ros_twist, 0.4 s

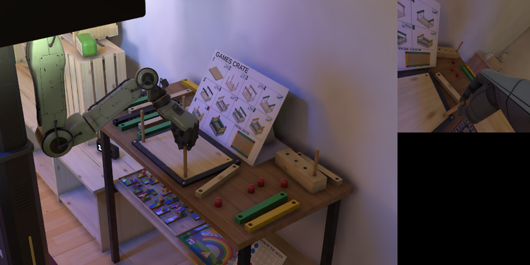R 439 -151 142, 0 -1 -100, 46 -89 1, 0, tips 18 44 148, 23 68 150, 8 54 76, -13 51 67. Base. Camera -604 -1616 1289, 51 68 -52, 80 -60 0

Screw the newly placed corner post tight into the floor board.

twist: {linear: {x: 0.002, y: 0.000, z: 0.001}, angular: {x: 0.00, y: 0.00, z: 0.00}}
gripper: {position: 0.001}
thumb: {thumb_x: -0.024, thumb_y: -0.050, thumb_z: 0.016}
index: {index_x: -0.004, index_y: 0.045, index_z: 0.017}
middle: {middle_x: 0.000, middle_y: 0.000, middle_z: 0.000}
ring: {ring_x: 0.000, ring_y: 0.000, ring_z: 0.000}
cmd_vel: {linear: {x: 0.000, y: 0.000}, angular: {z: 0.000}}
